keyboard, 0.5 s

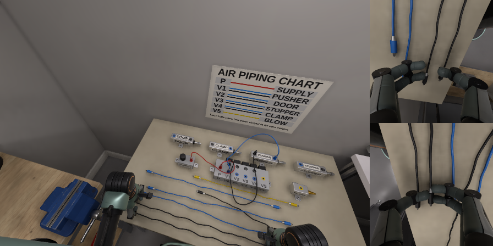R 319 757 47, 0 100 0, 27 0 96, 3, tips 0 -12 128, 12 8 130, -12 9 130. L -202 741 193, 0 100 0, -10 0 -99, 21, tips 0 20 130, 12 -18 131, -12 -18 130. Base. Camera 770, 0 75 66, 100 0 0

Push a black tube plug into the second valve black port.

R> d39 s11 x3
